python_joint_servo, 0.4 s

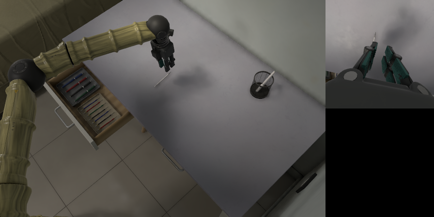R joints 92 -12 -87 78 -92 83 -24, 831 -586 881, 5 -8 -100, -66 -75 2, 24. Torso joints 560. Camera 46 -698 1916, 48 10 -87, 7 -100 -7
arm.servo_j([1.608, -0.214, -1.523, 1.357, -1.599, 1.449, -0.424])
arm.gripper.move(0.024)
torso.move(0.560)

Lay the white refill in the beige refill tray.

arm.servo_j([1.566, -0.210, -1.466, 1.313, -1.598, 1.465, -0.408])
torso.move(0.561)
